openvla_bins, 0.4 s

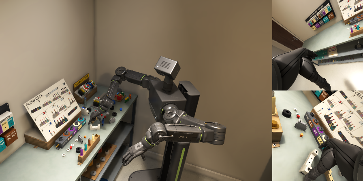R -321 255 1783, -8 87 49, -98 2 -20, 60, tips 12 -11 103, 13 88 104, 5 36 62, -8 34 55, -18 33 50. L -10 338 1111, -8 86 50, 97 -4 22, 81, tips 13 10 103, 18 -89 104, 3 -90 105, -11 -90 102, -24 -88 86. Base. Camera 1193, 8 -87 -49

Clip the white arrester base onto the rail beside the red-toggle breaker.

127 138 134 128 128 128 163 128 135 128 128 123 129 128 128 128 128 128 128 128 128 128 128 128 128 128 128 128 255 128 128 128 128 128 128 128 128 128 128 128 128 128 128 128 128 128 128
